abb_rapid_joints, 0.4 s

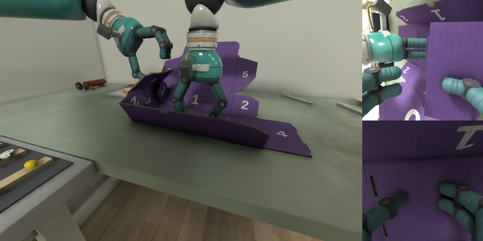R joints 110 28 -78 83 88 -85 -1, 496 52 818, 0 1 -100, 19 98 1, 44, tips 0 -31 144, 12 30 146, -12 29 146. L joints 82 68 -48 84 130 -77 -72, 538 156 925, -14 -76 -63, 12 62 -77, 48, tips 0 32 130, 12 -33 132, -12 -33 132. Torso joints 396. Base. Head 13 25. Camera 186 21 954, 88 20 -42, 23 -97 0
T_ROB_R: MoveAbsJ [109.8,28.3,-78.1,82.9,87.5,-84.7,-1.0], vmax, fine, tool0;
T_ROB_R: g_MoveTo 44.2;
T_ROB_R: Set_thumb [0.0,-31.5,144.3];
T_ROB_R: Set_index [11.5,30.5,145.5];
T_ROB_R: Set_middle [-11.5,29.2,145.6];
T_ROB_L: MoveAbsJ [82.0,68.3,-47.5,83.8,129.5,-76.8,-72.0], vmax, fine, tool0;
T_ROB_L: g_MoveTo 47.9;
T_ROB_L: Set_thumb [0.0,32.3,129.6];
T_ROB_L: Set_index [11.5,-32.9,132.2];
T_ROB_L: Set_middle [-11.5,-32.6,131.6];
Set_torso [395.5];
Set_base [0.0,0.0,0.0];
Set_head [13.1,25.0];

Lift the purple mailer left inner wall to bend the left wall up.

T_ROB_R: MoveAbsJ [109.2,28.2,-78.4,82.7,87.2,-84.1,-1.2], vmax, fine, tool0;
T_ROB_R: g_MoveTo 48.4;
T_ROB_R: Set_thumb [0.0,-33.5,145.2];
T_ROB_R: Set_index [11.5,31.9,146.1];
T_ROB_R: Set_middle [-11.5,32.1,146.1];
T_ROB_L: MoveAbsJ [81.2,67.0,-47.2,84.3,129.1,-75.5,-71.6], vmax, fine, tool0;
T_ROB_L: g_MoveTo 49.8;
T_ROB_L: Set_thumb [0.0,34.5,132.0];
T_ROB_L: Set_index [11.5,-32.9,132.3];
T_ROB_L: Set_middle [-11.5,-31.9,131.9];
Set_base [-0.1,-0.1,0.0];
